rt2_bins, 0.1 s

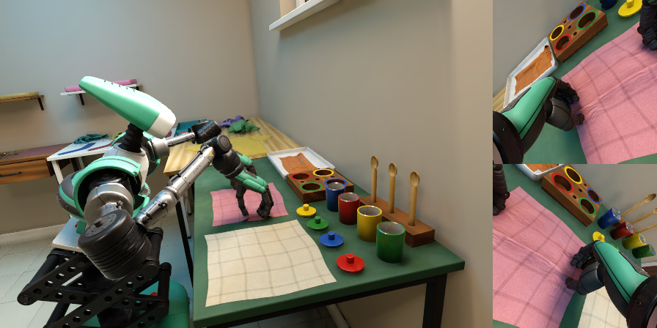R 506 -262 796, -12 1 -99, 99 -4 -13, 28, tips 15 24 124, 21 66 124, 4 68 124, -12 70 122, -28 72 109. L 512 -67 796, -11 0 -99, -99 5 11, 29, tips 15 -24 124, 21 -67 124, 4 -69 125, -13 -70 122, -27 -72 109. Base. Camera 377 -1005 1189, 16 94 -31, 97 -20 -11

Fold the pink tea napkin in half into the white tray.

0 130 128 128 128 128 128 141 128 127 128 128 130 128 128 130 128 128 129 128 128 129 128 130 128 128 128 128 128 139 128 129 128 127 126 127 128 126 127 128 127 128 128 127 128 128 128 128
